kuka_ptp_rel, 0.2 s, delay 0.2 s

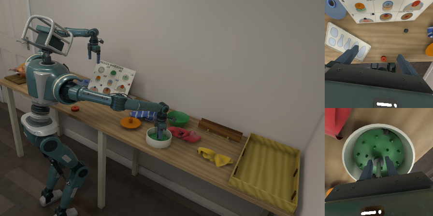R joints 95 66 -114 56 -78 75 17, 470 -590 44, 0 -1 -100, -49 -87 1, 35. L joints 133 35 -110 90 -56 97 -129, 449 173 337, 0 0 -100, 0 -100 0, 110. Torso joints 407. Base. Camera -538 -1460 941, 67 58 -46, 70 -70 13

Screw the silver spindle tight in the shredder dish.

R: PTP_REL {A1 -1.16, A2 0.01, A3 1.93, A4 -0.34, A5 -0.77, A6 0.60, A7 -23.87}
L: PTP_REL {A1 -0.05, A2 -0.01, A3 -0.02, A4 -0.07, A5 -0.02, A6 -0.01, A7 -0.06}
